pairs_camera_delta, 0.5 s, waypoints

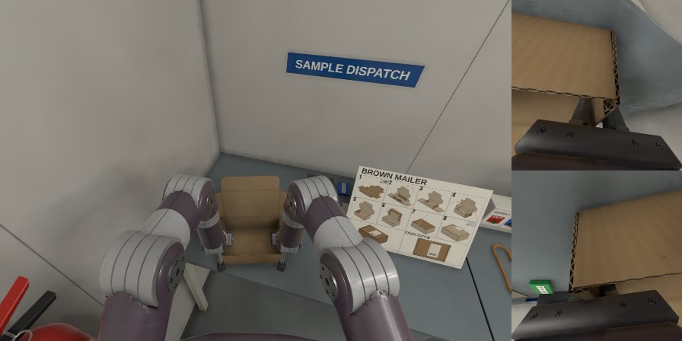R 97 259 951, -1 22 97, -100 2 -1, 13. L -131 253 943, -4 19 98, -100 -2 -4, 24. Base. Camera 873, 0 -72 -69

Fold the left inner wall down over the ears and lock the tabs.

R: position x=+0 y=+8 z=+8 rotation rx=+1.8 ry=+0.1 rz=-0.1 grip=-5 | L: position x=-5 y=+1 z=+2 rotation rx=-0.1 ry=-2.5 rz=+1.9 grip=-23 | base forward=+0 left=+0 turn_left=+0.0
